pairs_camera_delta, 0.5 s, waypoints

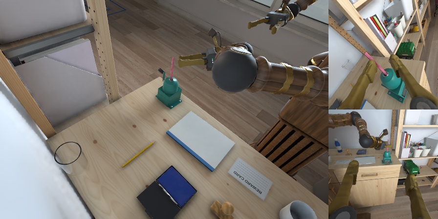R 426 -359 818, -81 50 -31, -56 -48 67, 100. L 69 -180 699, -98 8 19, 12 -53 84, 30. Camera 596, 8 -64 -77

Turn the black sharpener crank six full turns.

R: rotation rx=+0.0 ry=+0.0 rz=+0.1 | L: position x=-25 y=-17 z=+40 rotation rx=-29.6 ry=+9.9 rz=-20.6
